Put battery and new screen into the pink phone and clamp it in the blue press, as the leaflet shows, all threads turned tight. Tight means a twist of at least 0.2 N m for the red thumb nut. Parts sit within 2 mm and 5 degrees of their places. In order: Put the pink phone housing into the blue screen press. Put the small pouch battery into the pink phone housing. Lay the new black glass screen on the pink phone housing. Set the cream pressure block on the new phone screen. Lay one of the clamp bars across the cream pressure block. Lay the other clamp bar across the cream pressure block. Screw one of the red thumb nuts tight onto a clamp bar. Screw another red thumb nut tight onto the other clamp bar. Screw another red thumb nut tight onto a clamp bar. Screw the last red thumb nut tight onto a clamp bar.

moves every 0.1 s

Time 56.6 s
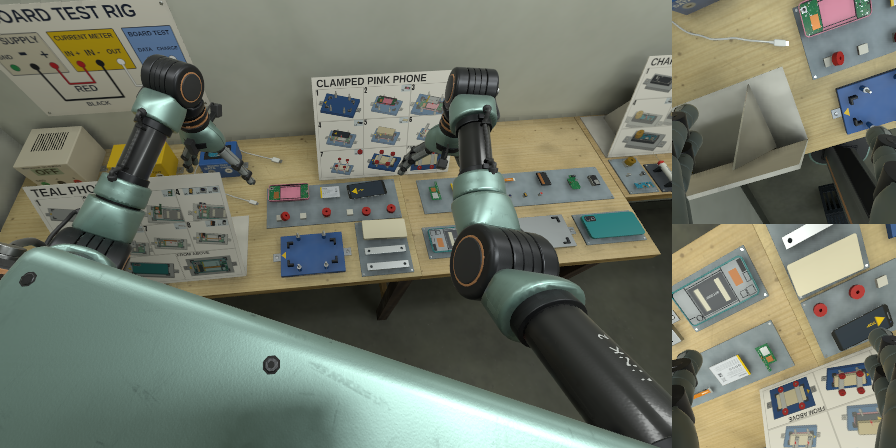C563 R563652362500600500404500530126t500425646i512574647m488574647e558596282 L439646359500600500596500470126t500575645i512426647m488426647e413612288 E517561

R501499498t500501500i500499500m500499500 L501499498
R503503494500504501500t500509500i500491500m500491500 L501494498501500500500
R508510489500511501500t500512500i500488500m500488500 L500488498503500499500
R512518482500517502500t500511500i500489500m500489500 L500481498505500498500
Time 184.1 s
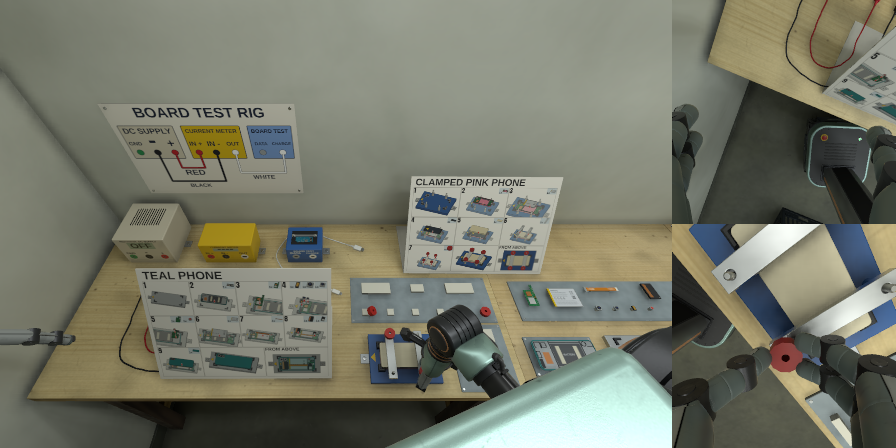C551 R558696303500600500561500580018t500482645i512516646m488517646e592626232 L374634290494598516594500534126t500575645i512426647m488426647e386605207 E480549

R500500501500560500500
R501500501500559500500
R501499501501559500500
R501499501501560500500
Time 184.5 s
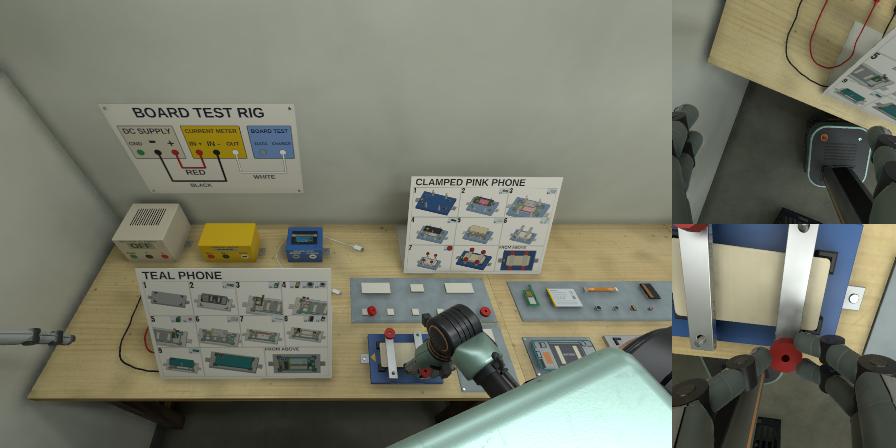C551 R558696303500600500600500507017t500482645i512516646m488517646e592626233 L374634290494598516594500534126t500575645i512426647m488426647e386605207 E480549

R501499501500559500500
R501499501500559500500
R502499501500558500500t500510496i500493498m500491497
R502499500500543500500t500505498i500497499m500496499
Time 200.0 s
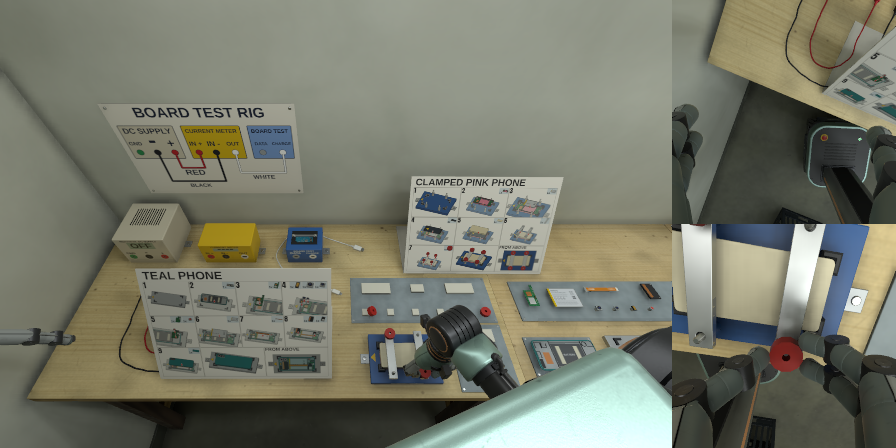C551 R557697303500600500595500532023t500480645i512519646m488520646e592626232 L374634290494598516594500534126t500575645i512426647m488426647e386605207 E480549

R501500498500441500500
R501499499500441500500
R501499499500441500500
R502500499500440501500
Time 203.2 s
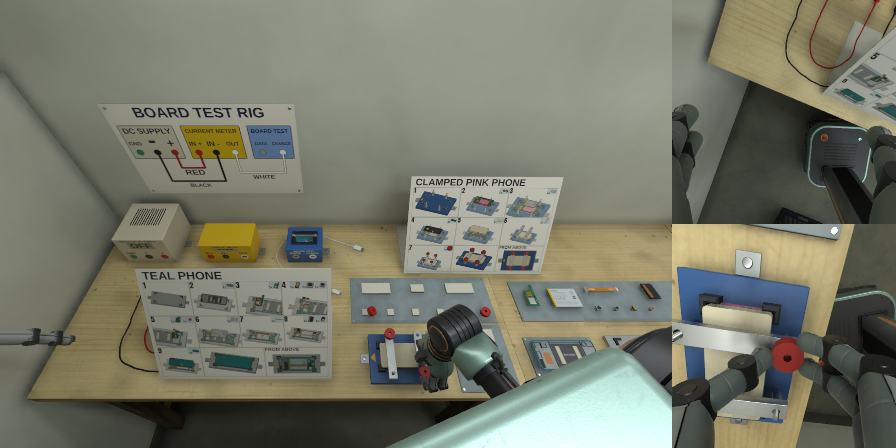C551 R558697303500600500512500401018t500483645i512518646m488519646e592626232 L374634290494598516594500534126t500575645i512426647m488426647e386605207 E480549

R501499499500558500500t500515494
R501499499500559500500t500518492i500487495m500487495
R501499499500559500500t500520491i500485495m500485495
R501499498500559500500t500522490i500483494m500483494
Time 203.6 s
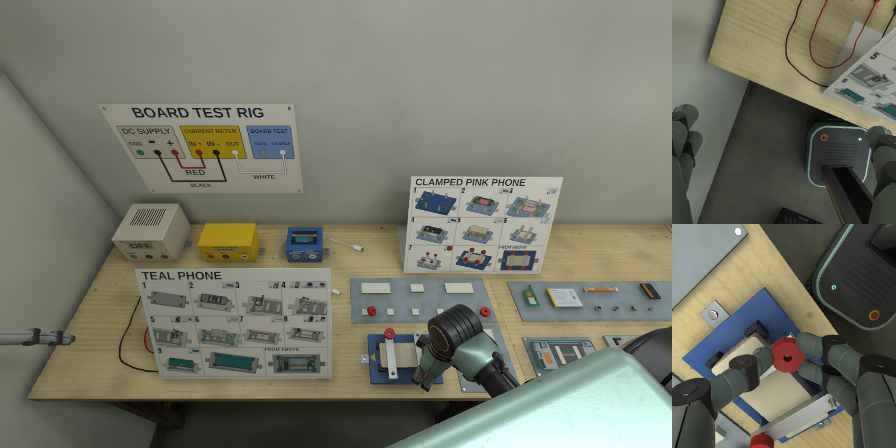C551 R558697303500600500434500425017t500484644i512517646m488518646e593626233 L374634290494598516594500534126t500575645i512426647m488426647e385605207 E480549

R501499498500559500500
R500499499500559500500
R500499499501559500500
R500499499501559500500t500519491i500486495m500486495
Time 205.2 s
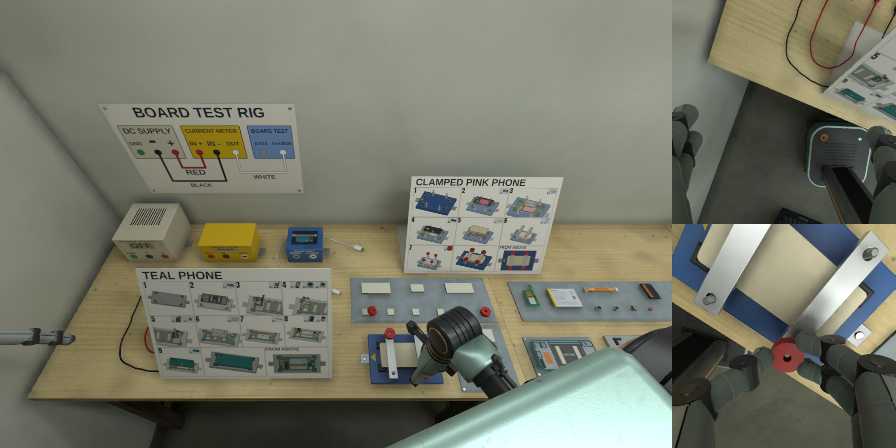C551 R557697303500600500583500556016t500484645i512517646m488517646e592626232 L374634290494598516594500534126t500575645i512426647m488426647e386605207 E480549

R501499500500558500500
R501499500500559500500
R502499500500560500500
R502499500500560500500
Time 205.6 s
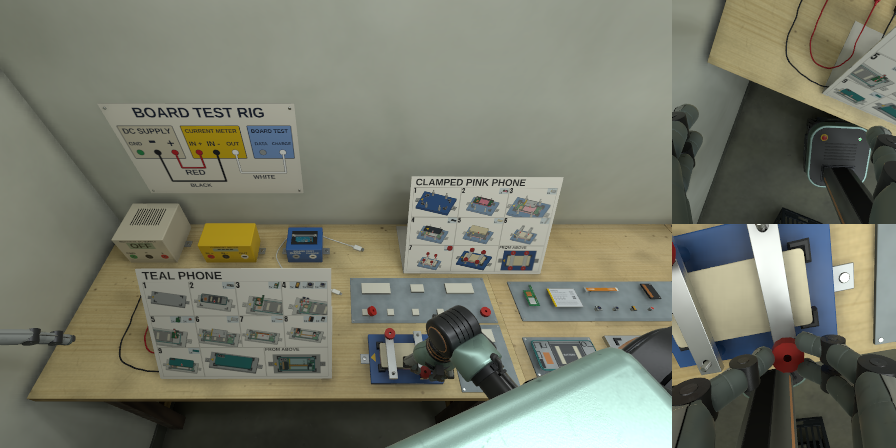C551 R557697303500600500597500476016t500484645i512517646m488518646e592626232 L374634290494598516594500534126t500575645i512426647m488426647e386605207 E480549

R502499500500559500500t500520491i500485494m500485494
R502499499500542500500t500509497i500493498m500493498
R501499499500520500500t500499500i500501500m500501500
Rt500498500i500502500m500502500
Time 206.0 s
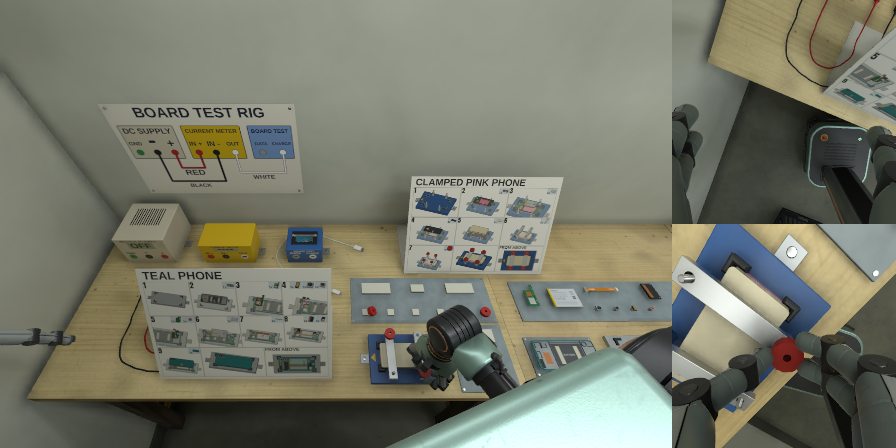C551 R558697303500600500567500425018t500482645i512517647m488518646e592626232 L374634290494598516594500534126t500575645i512426647m488426647e386605207 E480549

Ri500502500m500502500
hold
R501500499500499500500i500501500
R501500499500483500500m500499500
R500499499500461500500
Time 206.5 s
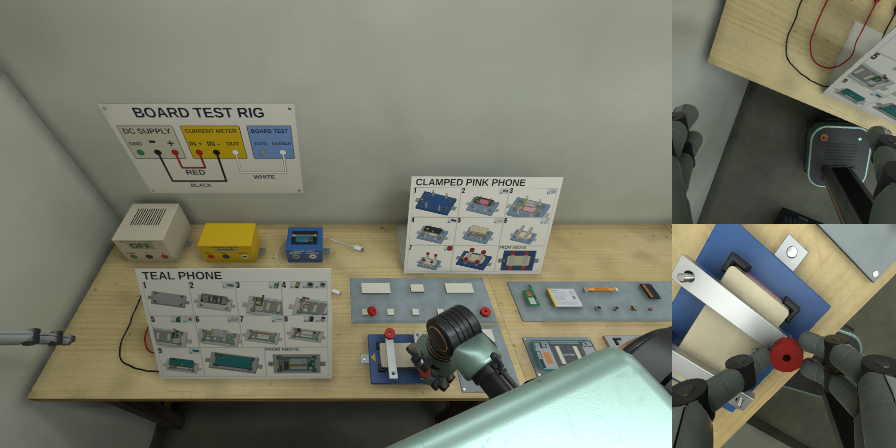C551 R558697303500600500572500431022t500481645i512520647m488520646e592626232 L374634290494598516594500534126t500575645i512426647m488426647e386605207 E480549

R500499498500447501500t500500499
R500499498500443501500
R501500498500443500500
R501500499500442500500
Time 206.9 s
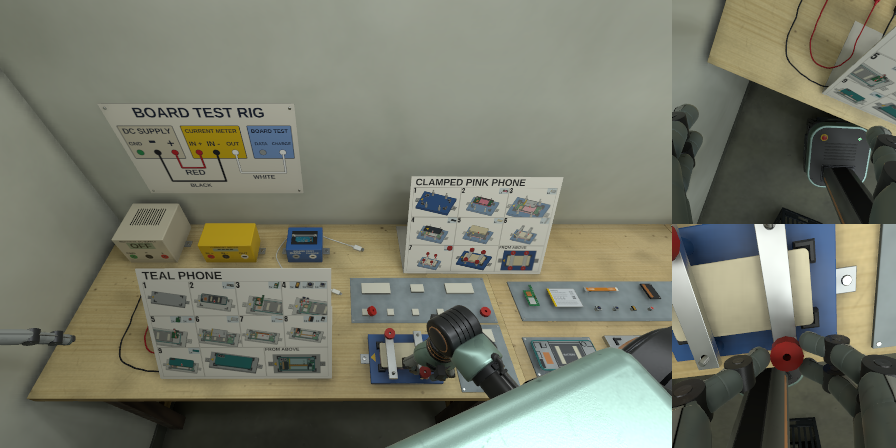C551 R557697303500600500600500502022t500480644i512520647m488519646e592626232 L374634290494598516594500534126t500575645i512426647m488426647e386605207 E480549

R501500499500442500500
R501499499501442500500
R502499498500442500500t500501500
R502499498500442500500
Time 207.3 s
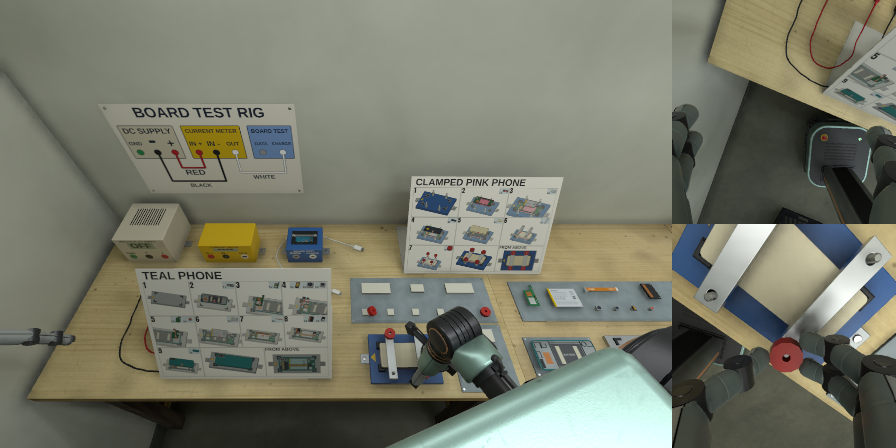C551 R558697302500600500566500575022t500480644i512520647m488519646e592626232 L374634290494598516594500534126t500575645i512426647m488426647e386605207 E480549

R502500499500443500500
R502500499500442501500
R502500500500443500500
R502499500500442500500
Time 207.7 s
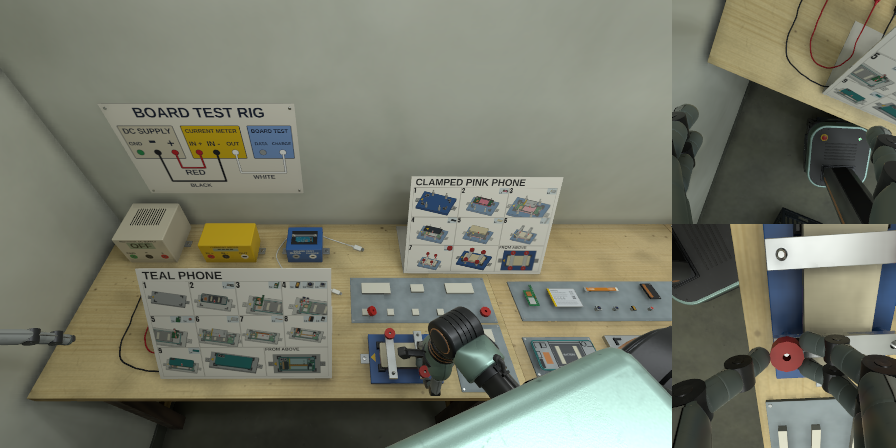C551 R558697302500600500489500599022t500480644i512520647m488519646e593626232 L374634290494598516594500534126t500575645i512426647m488426647e386605207 E480549

R501499500500443500500
R501499500500442500500
R501499500500442500500
R502499500500442500500
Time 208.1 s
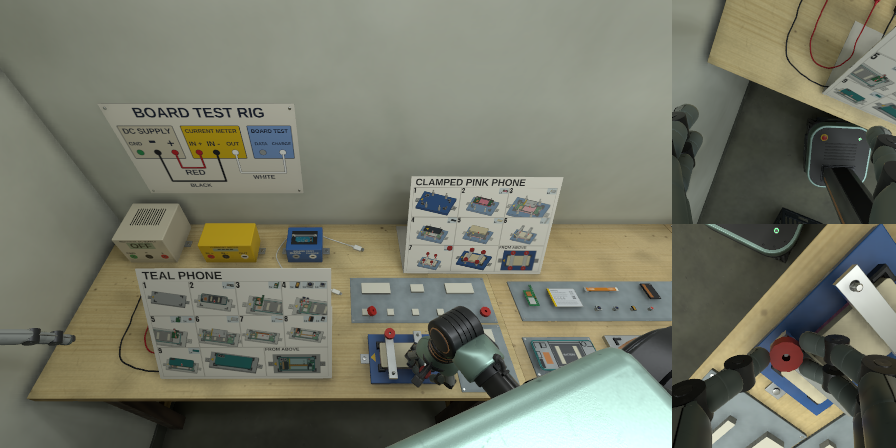C551 R558697302500600500420500560022t500480645i512520647m488519646e593626232 L374634290494598516594500534126t500575645i512426647m488426647e386605207 E480549

R501500501500442500500
R501500500500442500500
R501499500500443500500
R501499500500442501500t500498501i500498500
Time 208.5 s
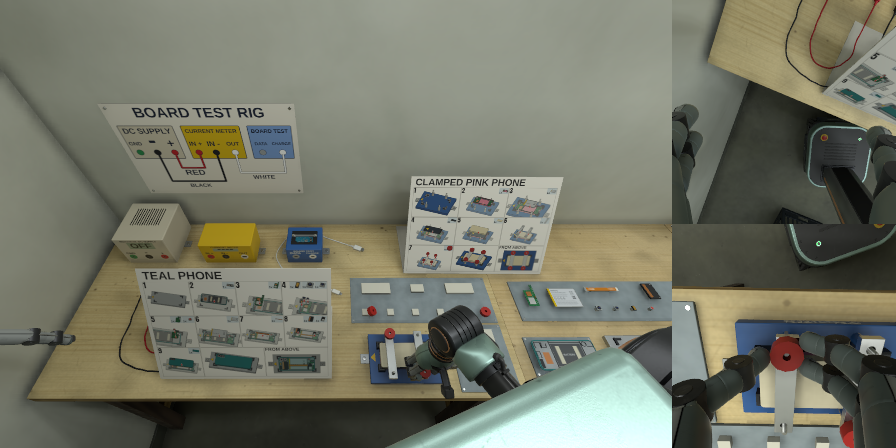C551 R558697303500600500402500482022t500481644i512520647m488519646e593626232 L374634290494598516594500534126t500575645i512426647m488426647e386605207 E480549

R500499500500458500500i500495500m500501500
R501500499500480500500i500498500
Rt500506498i500495498m500496499
Rt500516494i500488495m500488496
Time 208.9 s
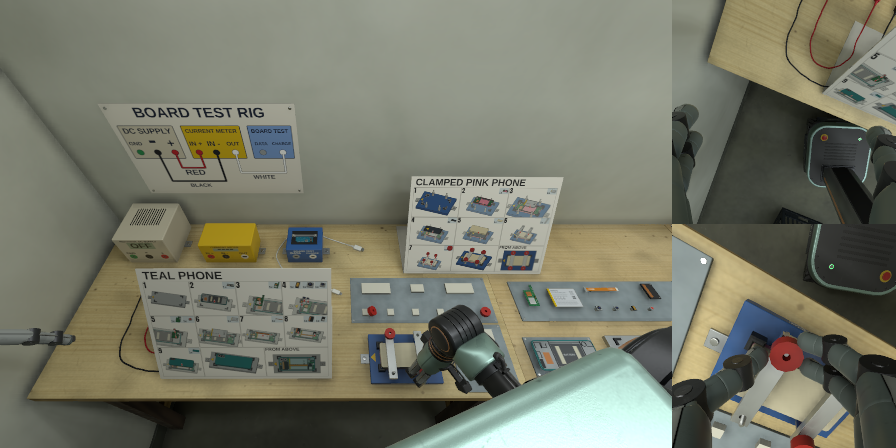C551 R558697303500600500415500447022t500480645i512518647m488520646e593626233 L375634290494598516594500534126t500575645i512426647m488426647e386605207 E480549

Rt500522491i500483493m500483494
Rt500514494i500488495m500488496
Rt500514494i500487495m500488496
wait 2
R501499499500522500500
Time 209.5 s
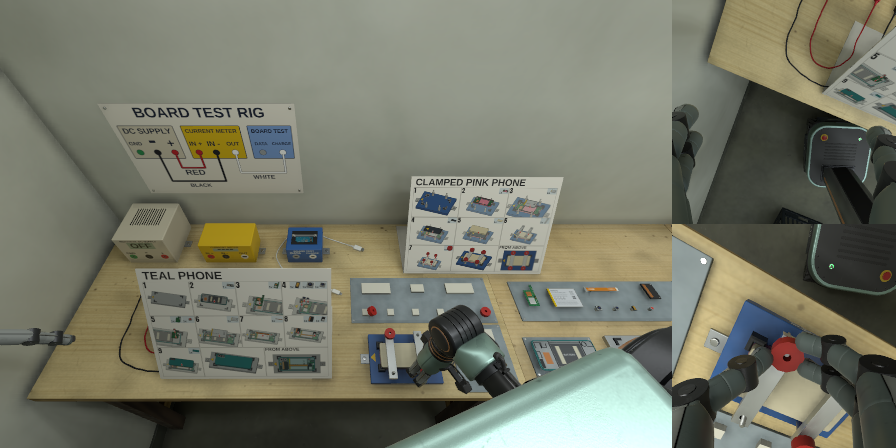C551 R558697303500600500415500447017t500483644i512517646m488518646e593626233 L374634290494598516594500534126t500575645i512426647m488426647e386605207 E480549

R501499499500544500500
R501499498500554500500
R500499498500554500500t500516493i500486495m500486495
R500499499500555500500t500517493i500485495m500485495
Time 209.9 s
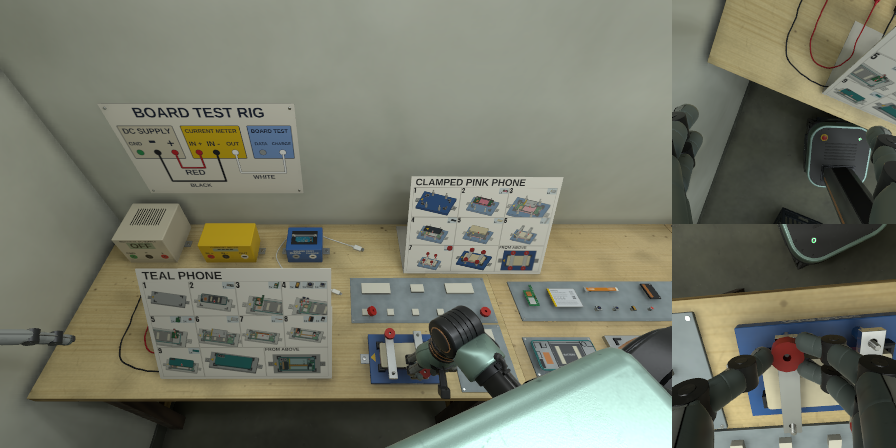C551 R558697303500600500401500513017t500483644i512517646m488517646e593625232 L374634290494598516594500534126t500575645i512426647m488426647e386605207 E480549

R500499499500555500500t500520491i500483494m500483494
R500499499500554500500t500521490i500482493
R500499499500554500500
R500499499500556500500
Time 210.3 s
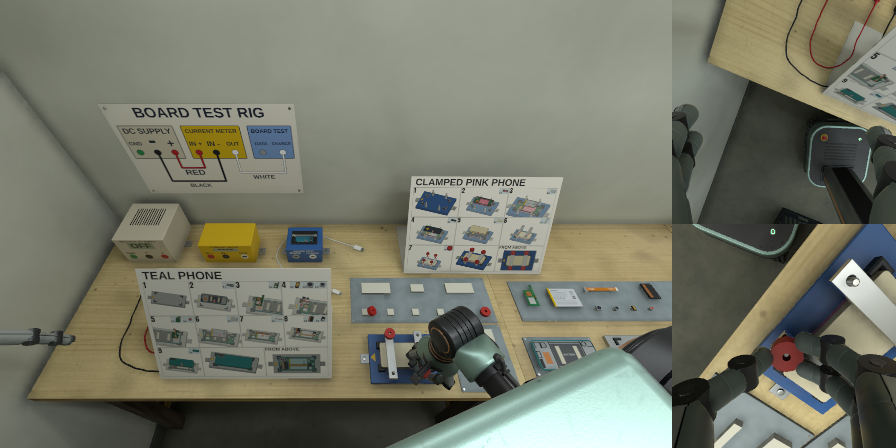C551 R558697302500600500439500579017t500483644i512516646m488517646e593626232 L374634290494598516594500534126t500575645i512426647m488426647e386605207 E480549

R500499499500555500500
R500499499500554500500
R500499500500554500500
R500499500500554500500
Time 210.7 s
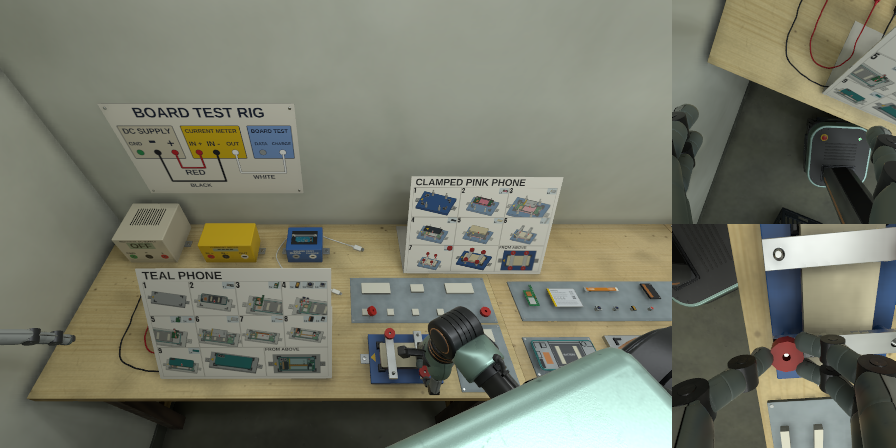C551 R558697302500600500512500599017t500483644i512516646m488517646e593626232 L374634290494598516594500534126t500575645i512426647m488426647e386605207 E480549

R500499500500555500500
R500499500500554500500
R500499500500554500500
R500499500500550500500
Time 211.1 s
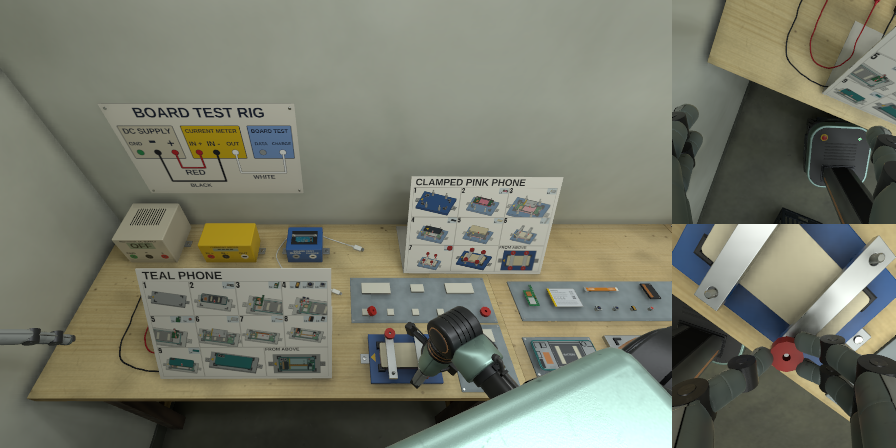C551 R558697302500600500578500562017t500483644i512516646m488517646e592626232 L374634290494598516594500534126t500575645i512426647m488426647e386605207 E480549

R500499500500545500500
R501499500500543500500
R501499499500542500500i500486494m500482492
R501499498500541500500
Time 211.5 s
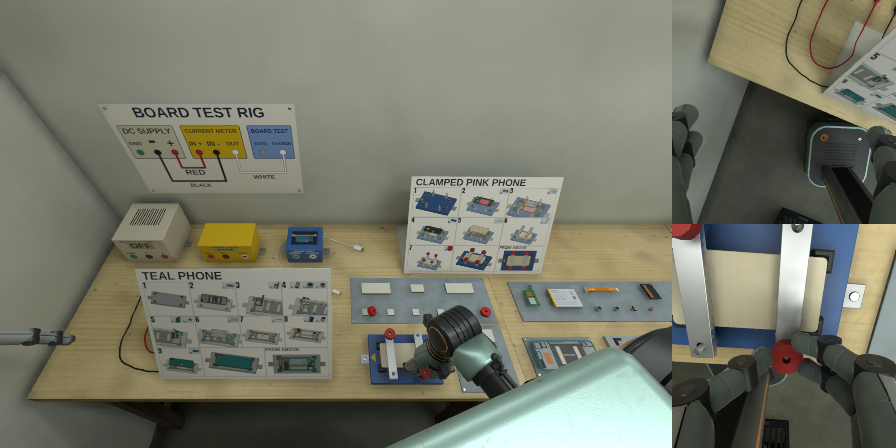C551 R557697303500600500600500505016t500483644i512514646m488518646e592626232 L374634290494598516594500534126t500575645i512426647m488426647e386605207 E480549

R501499498500539500500
R501499498500526500500
R500499497
R500499497499503500500i500489495m500479492
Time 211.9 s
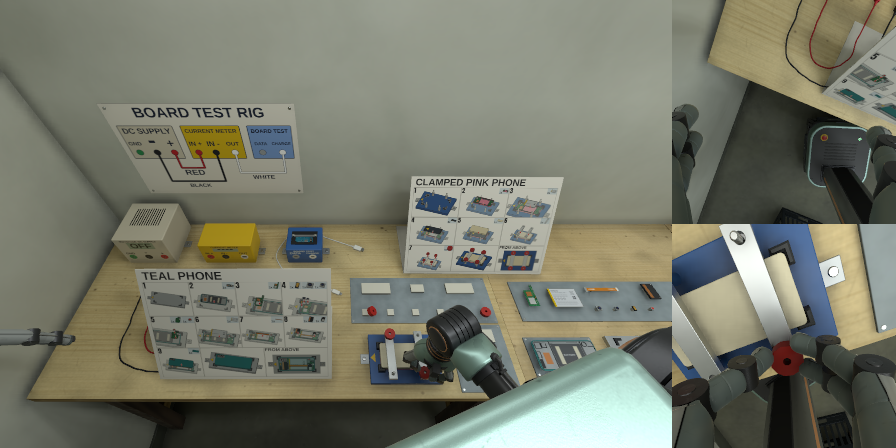C551 R558697303500600501595500469016t500483644i512513645m488519646e592626232 L374634290494598516594500534126t500575645i512426647m488426647e386605206 E480549

hold
R500499496
Rt500516493i500491497m500483494
Rt500506498i500497499m500494498
Rt500499500i500501500m500501500
Rt500498500i500502500m500502500
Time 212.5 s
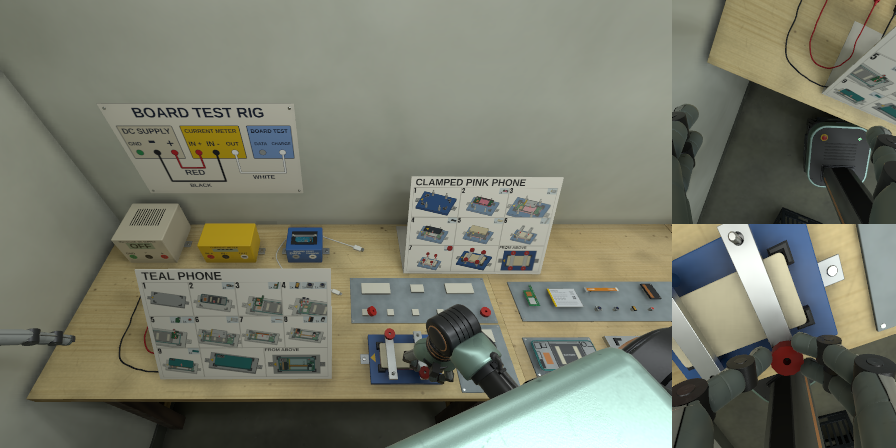C551 R558697303500600500595500468019t500481645i512514646m488520647e591626232 L374634290494598516594500534126t500575645i512426647m488426647e386605206 E480549

Rt500497500i500503500m500503500
Rt500497500i500503500m500503500
Ri500502499m500502500
hold
Ri500501499
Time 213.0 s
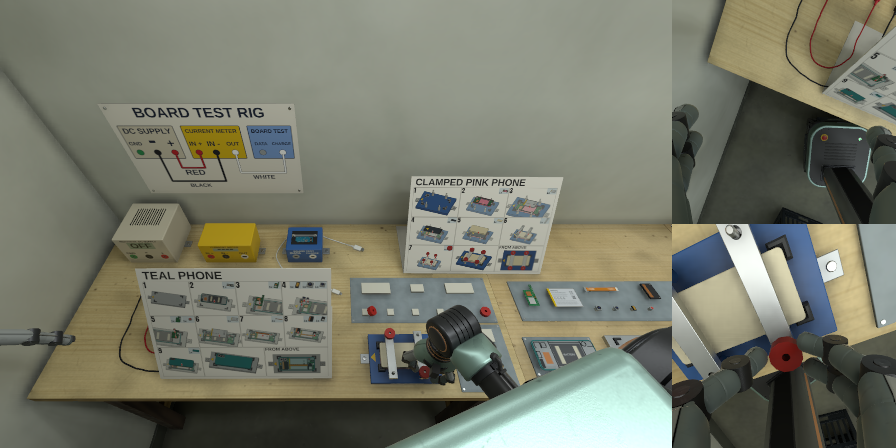C551 R557697303500600500595500468026t500478645i512518645m488523647e592626232 L374634290494598516594500534126t500575645i512426647m488426647e386605207 E480549

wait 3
Ri500499500
hold
hold
R501490500
R503481501501497500500
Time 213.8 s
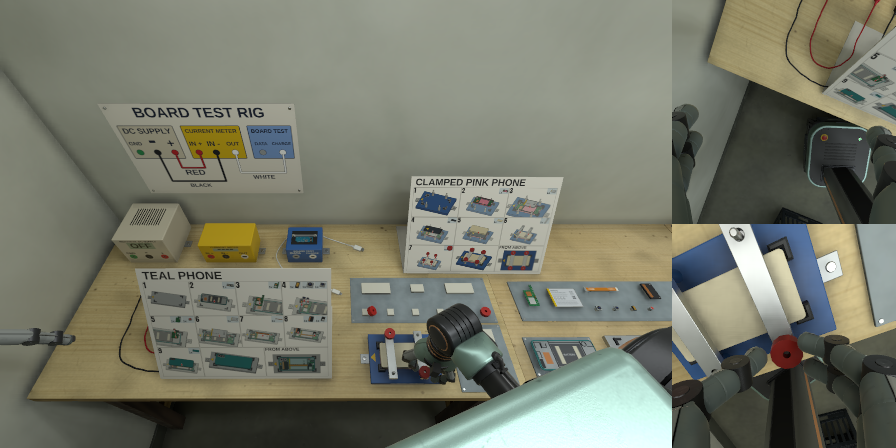C551 R557694303500600500595500468026t500478645i512518645m488523646e592626232 L374634290494598516594500534126t500575645i512426647m488426647e386605207 E480549

R511479506500484500500i500501500
R519482513500469500500t500499500i500504501
R525489519500460500500t500498501
R527496520500457501500i500504501
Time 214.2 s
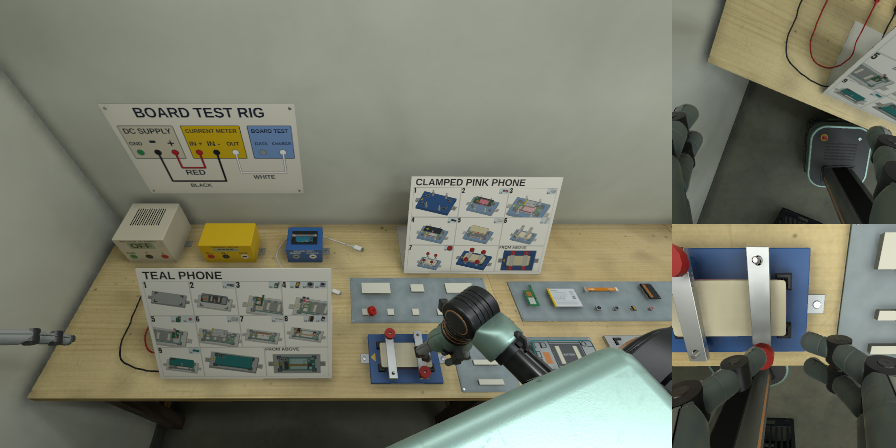C551 R565689309500600500599500513028t500477645i512521646m488523646e604621240 L374634290494598516594500534126t500575645i512426647m488426647e386605207 E480549

R528500520500456501500
R528499521500456500500t500499500
R527499521500456500500
R527499521500455500500
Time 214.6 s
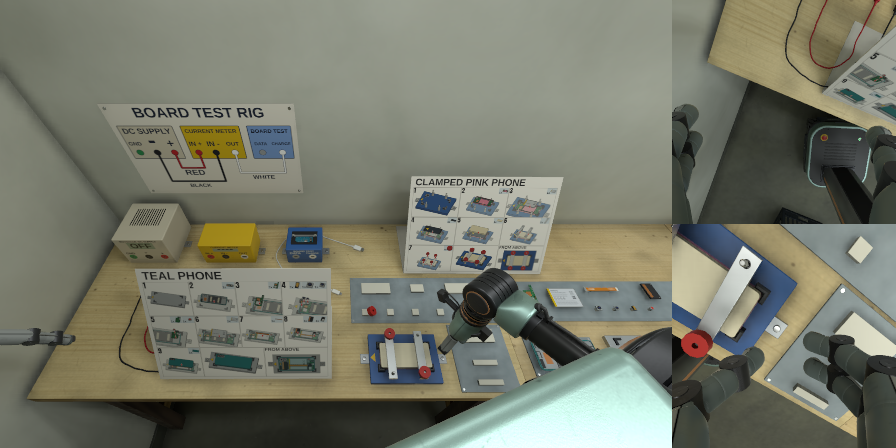C551 R576689318500600500572500570030t500476645i512523646m488523646e616613251 L374634290494598516594500534126t500575645i512426647m488426647e386605207 E480549

R528499520500454500500
R528499520501456500500
R528499521501456500500
R527499521500456500500
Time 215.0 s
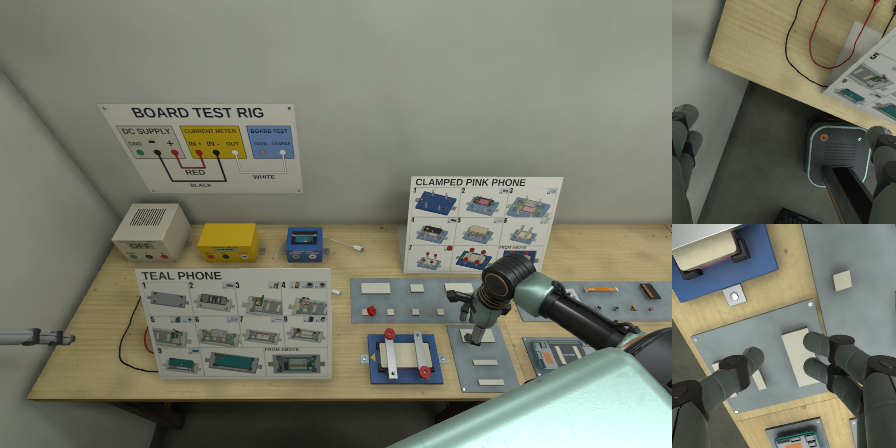C551 R588689327500600500517500599030t500476645i512523646m488523646e622605259 L374634290494598516594500534126t500575645i512426647m488426647e385605207 E480549

R527499520500455500500
R528499520500455500500
R528499520501455500500
R527499521501455500500
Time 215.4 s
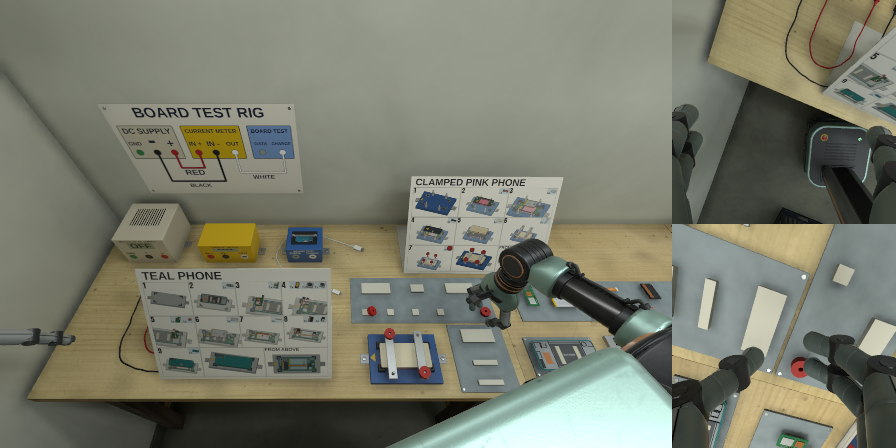C551 R599689336500600500454500589030t500476645i512523646m488523646e624602265 L374634290494598516594500534126t500575645i512426647m488426647e385605207 E480549

R527501520500455500500
R527503520500455500500
R521511515500457500500
R514518511501460500500
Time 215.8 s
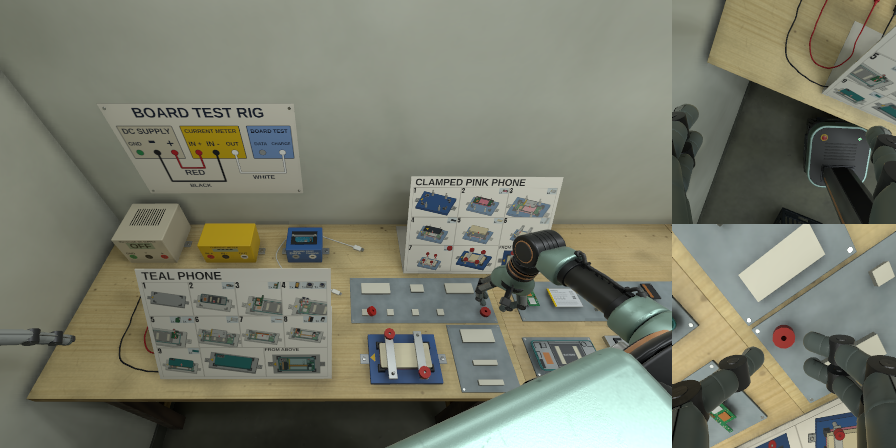C551 R609692343499600500411500545031t500476645i512523646m488523646e622603270 L374633290494598516594500534126t500575645i512426647m488426647e385605207 E480549

R506517504501475500500
R502510501501489499500
hold
hold
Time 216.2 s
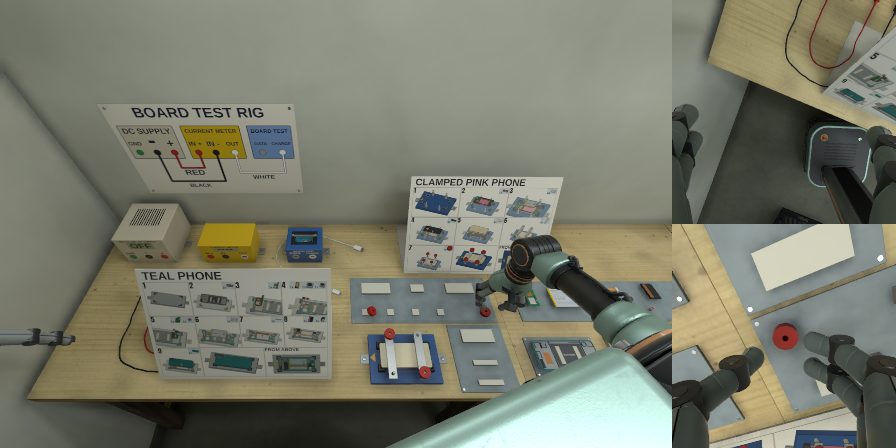C551 R610696344500600500405500530031t500476645i512523646m488523646e618608271 L374634290494598516594500534126t500575645i512426647m488426647e385605207 E480549

hold
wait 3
R500499498
hold
hold
